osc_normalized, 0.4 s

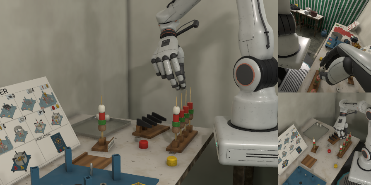R 309 -161 243, -30 8 -95, 26 97 0, 16, tips 21 47 177, 34 84 178, 9 85 178, -14 58 86, -31 57 78. Base. Camera 278 1291 522, 13 -97 -21, -99 -13 0

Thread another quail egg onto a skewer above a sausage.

[0.008, -0.012, -0.075, 0.000, 0.000, 0.000, 0.98, 0.000, 0.000, 0.000, 0.000, 0.000, 0.000, 0.000, 0.000, 0.000, 0.000, 0.000, 0.000, 0.000, 0.000, 0.000, 0.000, 0.000, 0.000]
